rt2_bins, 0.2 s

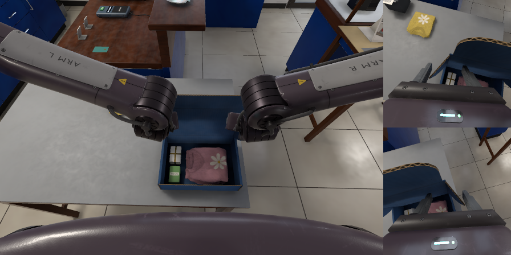R 450 -165 231, 57 -12 -81, -21 -98 0, 76. L 457 101 230, 57 10 -81, 16 -99 -1, 76. Base. Head 0 57. Camera 126 0 716, 54 0 -84, 0 -100 0

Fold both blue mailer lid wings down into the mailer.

0 128 124 128 128 128 155 80 128 131 128 126 128 101 80 128 128 128 128 128
